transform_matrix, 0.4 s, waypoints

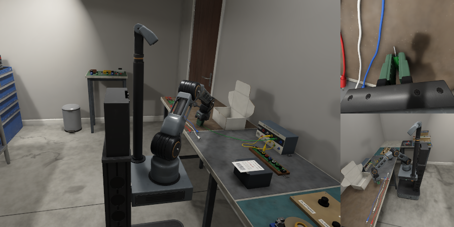R 391 433 16, -12 22 -97, 86 51 1, 10. Base. Camera -145 -886 598, 22 91 -35, 98 -21 6
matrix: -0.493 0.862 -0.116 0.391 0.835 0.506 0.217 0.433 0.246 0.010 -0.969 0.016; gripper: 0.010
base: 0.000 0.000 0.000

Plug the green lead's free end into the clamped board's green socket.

matrix: -0.518 0.852 -0.067 0.398 0.843 0.523 0.130 0.404 0.145 0.011 -0.989 0.065; gripper: 0.000
